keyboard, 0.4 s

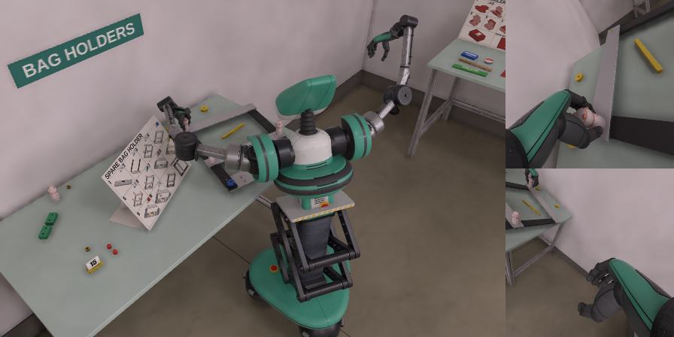R 582 1004 1888, -1 100 0, -80 0 61, 45, tips 15 17 124, 21 76 125, 4 76 125, -13 77 122, -28 79 109. L -364 1298 1748, 0 100 1, -37 0 -93, 21, tips 23 -28 124, 23 -67 126, 5 -62 125, -11 -43 56, -22 -41 51. Base. Camera 1361, -1 67 74, 100 2 0

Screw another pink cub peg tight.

L> s1 e5 x16 thumb -3 0 0
